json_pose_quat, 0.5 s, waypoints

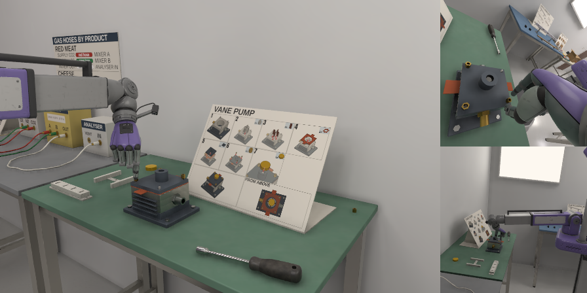R 636 152 939, 2 1 -100, -48 -88 -2, 6, tips 15 31 122, 15 69 123, 7 34 79, -8 30 70, -18 31 63. Base. Camera 190 -653 1235, 66 71 -25, 73 -69 -1
{"arm": {"position": [0.636, 0.152, 0.939], "rotation": [0.009, -0.968, 0.249, -0.010], "gripper": 0.006, "thumb": [0.015, 0.031, 0.122], "index": [0.015, 0.069, 0.123], "middle": [0.007, 0.034, 0.079], "ring": [-0.008, 0.030, 0.070], "little": [-0.018, 0.031, 0.063]}, "base": [0.000, 0.000, 0.000]}

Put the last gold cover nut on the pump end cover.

{"arm": {"position": [0.740, 0.086, 1.033], "rotation": [-0.001, -0.998, -0.070, 0.001], "gripper": 0.005, "thumb": [0.016, 0.031, 0.122], "index": [0.016, 0.066, 0.123], "middle": [0.006, 0.037, 0.087], "ring": [-0.009, 0.030, 0.077], "little": [-0.018, 0.032, 0.070]}}
